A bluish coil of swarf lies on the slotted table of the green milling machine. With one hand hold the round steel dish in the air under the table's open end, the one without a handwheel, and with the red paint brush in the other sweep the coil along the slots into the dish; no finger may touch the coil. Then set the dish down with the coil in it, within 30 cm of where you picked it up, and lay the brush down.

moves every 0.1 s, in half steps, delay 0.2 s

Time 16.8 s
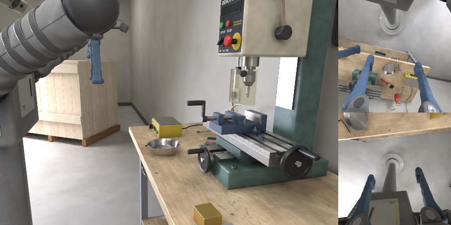C512 R443519446500600500534500406124e465477369 L424500497500600500466500594124e396470569

hold
R500500498500504502500 L507504504500500498500
R500502498497512503500 L518512509499498496496
R503504495495526505500 L539528518500498492500
R506506493490540508500 L563544528499496487484
R508508492487554511500 L585560538500494484500
R511508490486564515500 L602570546499492479486
R511510490484570517500 L611576550499490477500
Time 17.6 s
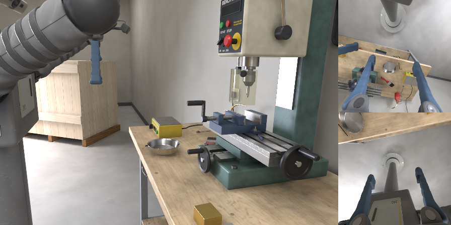C512 R443519445498600498523499403124e466478369 L428504500504600500465502594107e396472570

R511508488484574517500 L615578553498490477486
R511508488484574517500 L616578554498492475500e507570529
R511508488484574515500 L616580554498492475486e508574527
R511510490484574515500 L616580554500492473500
R511510490482574516500 L616578554500490475487
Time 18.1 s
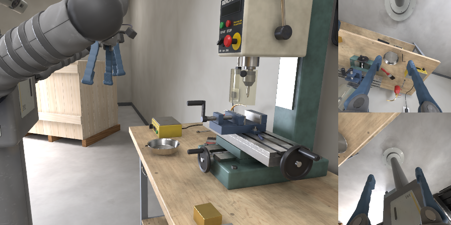C512 R445521443484598492477488403124e467481369 L450518509518598499460508591079e397483576

R511510490482574516500 L616578554500490475500
R511508490484574517500 L619578552498490475487
R511508490484574517500e510548478 L617580552498492475500
R513508491484574517500 L617580550498492475494
R513510491485574517500 L617582550498492477500
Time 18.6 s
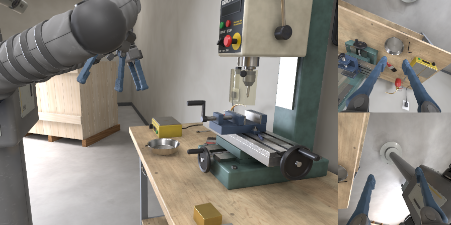C512 R447523441469595492435473429124e469487367 L473534520533594500457515589040e399497580

R512510493490574516492 L618582548496492476494e517578498
R513510491498574518500 L616582545496492476500e518580494
R516512492506574518478 L616582545496492476495
R518512492510574517500 L616582547495492478500
R518512492514574518485 L616580545495492478494
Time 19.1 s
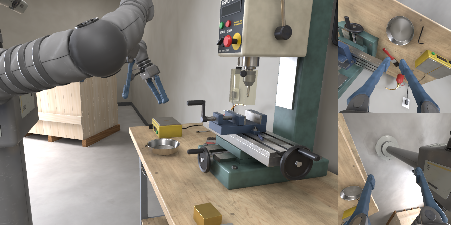C512 R449525440457590504413460472121e470498360 L496550529547588500455524586028e402511580

R518512492516574518500 L616580545495492478500
R521512491516574518485 L616582545496492476494
R521512491517574516500 L616582545498492477500
R523510491517576516485 L616582547496492476497
R521510491517572516500 L615578545495492478500
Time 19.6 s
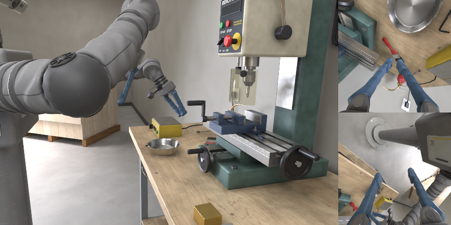C512 R453527438456583535415449513073e464513344 L519566539559581500454533583011e407525576

R521510491515568516486 L607574543497492479494
R518508492513558516500 L590562537499492481500
R514506495510544511500 L567548527498494485500e528544453
R509504496506528508500 L543530517
hold
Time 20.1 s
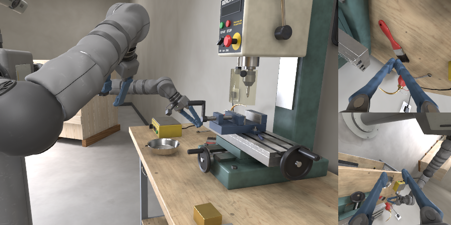C512 R457529436471574561435438544045e452521327 L541582548569573501455541579000e415536566

hold
R500500500 L504500499
hold
hold
L506508501
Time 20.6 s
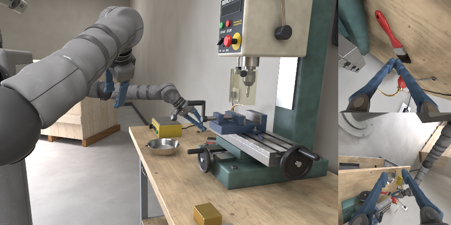C512 R459530436477571566443435550045e448522323 L546585550572570501456544578000e417540562

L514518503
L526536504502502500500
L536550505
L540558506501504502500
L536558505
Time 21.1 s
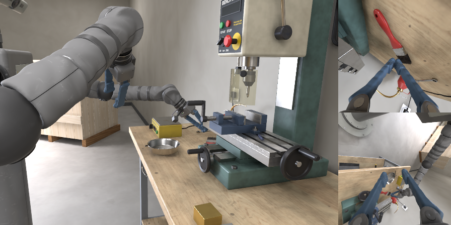C512 R458530436477571566443435550045e448522323 L548588550572570501456544578000e419541560

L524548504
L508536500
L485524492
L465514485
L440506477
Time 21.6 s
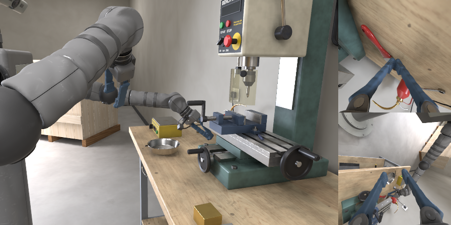C512 R458530436477571566443435550045e448522323 L554598551571571500457543579000e425543549

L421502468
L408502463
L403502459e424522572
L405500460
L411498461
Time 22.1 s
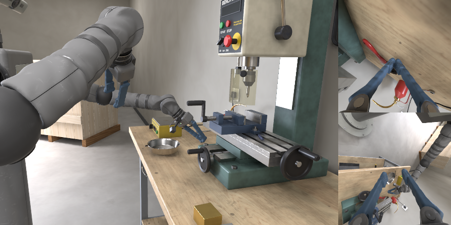C512 R458530436477571566443435550045e448522323 L543600546571570501457543579000e415547561

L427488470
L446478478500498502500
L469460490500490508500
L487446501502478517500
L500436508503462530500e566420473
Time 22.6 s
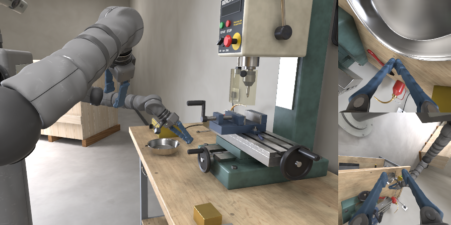C512 R458530436477571566443435550045e448522323 L527598539571570501457543579000e403549571

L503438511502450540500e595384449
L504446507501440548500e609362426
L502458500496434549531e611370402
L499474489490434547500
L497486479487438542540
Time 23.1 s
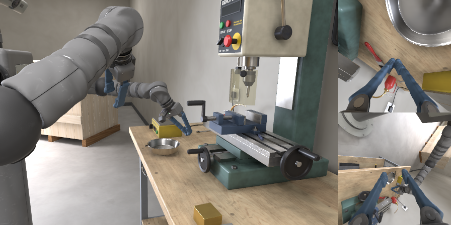C512 R458530436477571566443435550045e448522323 L526588540554582517432532566000e415533566

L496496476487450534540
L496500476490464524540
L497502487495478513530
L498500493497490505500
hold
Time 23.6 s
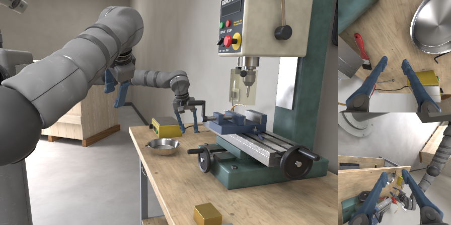C512 R459530436477571566443435550045e448522323 L525585537521595525406512532056e432520545

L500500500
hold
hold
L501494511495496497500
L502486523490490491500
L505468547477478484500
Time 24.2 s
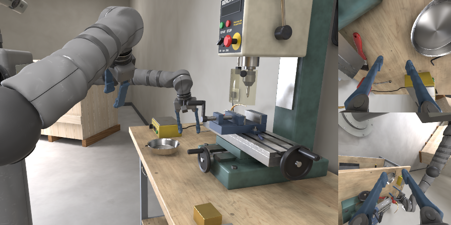C512 R458530436477571566443435550045e448522323 L525585536517595524404511527070e433519542

L506454567467468475500
L508440584456460469500
L512438592451454463500
L520448579449452458500
L529470559447450458505
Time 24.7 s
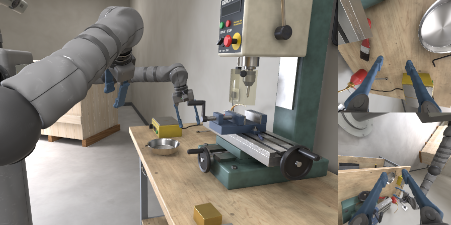C512 R458530436477571566443435550045e448522323 L526578547528596510404527506070e427519553

L538498528447450458500
L549520504447450458513
L555536487447450458500e464604512
L559542480447450458512e467612498
L557544477447450458500
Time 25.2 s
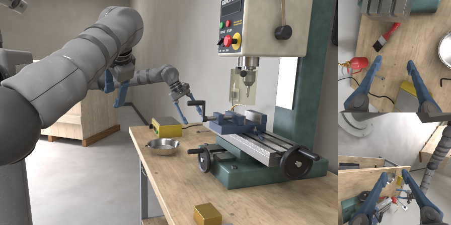C512 R458530436477571566443435550045e448522323 L533574555553584491420546461083e416529566

L558546475447450458508
L558546475447450456500
L558546475445448455508
L558544475447448456500
L558542475447450458508
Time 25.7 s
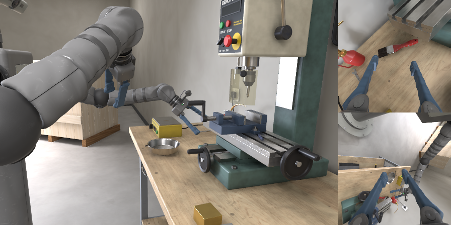C512 R458530436477571566443435550045e448522323 L545583551578561487454542422104e411550564

L561540470454456462500
L565538463461462468505
L570532451473472477500
L572528444483482485500
L565522446
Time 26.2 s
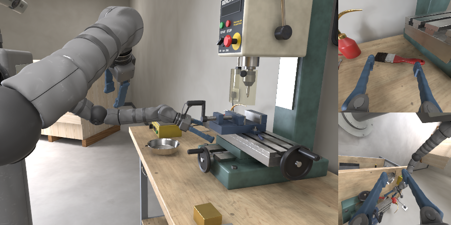C512 R458530436477571566443435550045e448522323 L557591546593535498490519402120e411569547

L555520454
L536516470
L522512485
hold
hold
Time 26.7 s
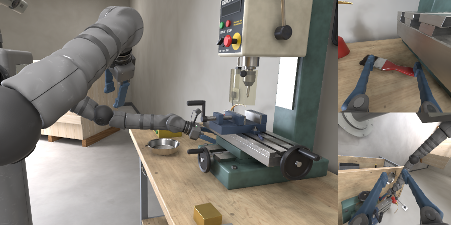C512 R458530436477571566443435550045e448522323 L568595537595531501496514401120e422565531

hold
L500504500
hold
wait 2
L500504500
L500506500
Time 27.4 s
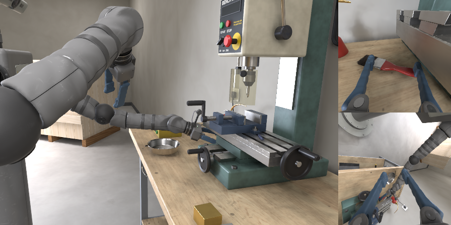C512 R458530436477571566443435550045e448522323 L569595537595531501497514401120e424564530

hold
L494508499500502506500
L486508497501502513500
L475510492502504523500
L466510489502506532500
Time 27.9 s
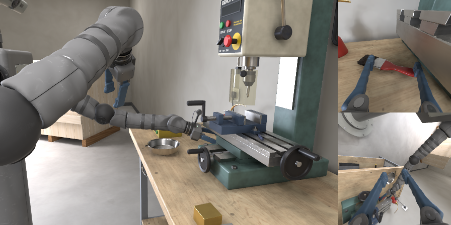C512 R458530436477571566443435550045e448522323 L568596537595532501496513401120e424563530

L458510487503508538500
L452510486504510540500
L448510485504510542500
L446506485502510542500
L442504484502508540500
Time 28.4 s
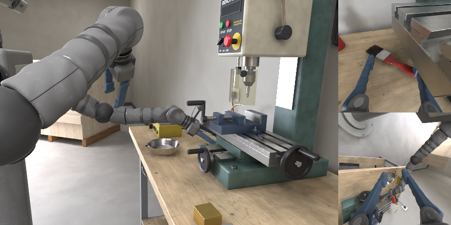C512 R458530436477571566443435550045e448522323 L562596534586551497489513401120e422563535

L437500480502508535500
L431494479502508532500
L427490478503506530500
L423486477503506528500
L424486475502506525500
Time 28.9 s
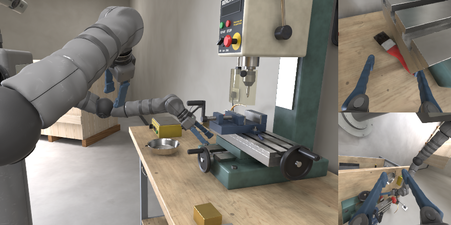C512 R458530436477571566443435550045e448522323 L549597531570571494481511402120e421559543

L426484473502506525500
L432482475502506525500
L444480478502506523500
L459482482502504517500
L474488489501502513500
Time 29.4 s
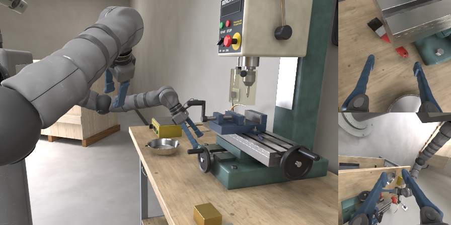C512 R458530436477571566443435550045e448522323 L535594526557582494476509403120e418556551

hold
L495496497
hold
hold
L500500500
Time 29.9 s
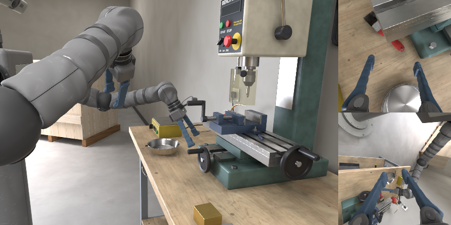C512 R458530436477571566443435550045e448522323 L530592524551586494474508404120e419552553

L500500500500502500460
L499498498506510500460e500488506
L497496495514520501460e505470514
L495492488528538503500e512442519
L491488485542552504460e517420521
L489486485550564504460e521418515
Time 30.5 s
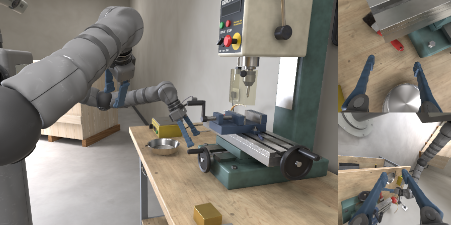C512 R458530436477571566443435550045e448522323 L530592524550586494470511405114e419551554

L487486484554570505460
L488486483556574508460
L488486483558574508466
L494486482558574506500
L499488485558574506500
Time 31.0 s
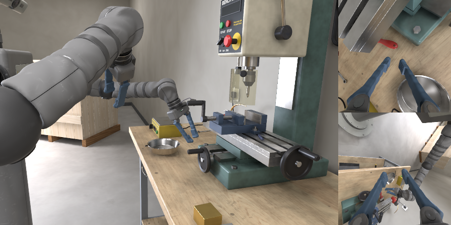C512 R458530436477571566443435550045e448522323 L528590520547588502435537433018e423537556

L509492488556574506500
L518496492558572508500
L524498496558572506500
L530500497558572506500
L531500499556574506500
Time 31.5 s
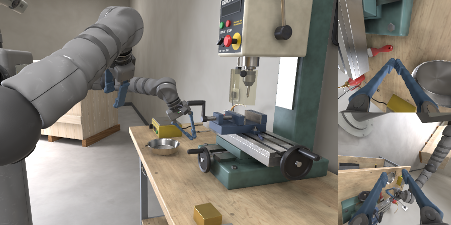C512 R458530436477571566443435550045e448522323 L529588518548587514413549492000e427527553

L532500498556574506500
L532500498558574506500e514486479
L532500496558574506500
L532502496558572506500
L533502498554570505500
